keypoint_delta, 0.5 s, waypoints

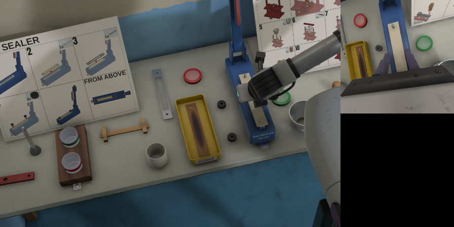R 100 1293 1010, -11 85 52, 98 1 19, 42. Camera 1384, -8 80 59, 99 10 0

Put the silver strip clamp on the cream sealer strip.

R307492567501500500501500500
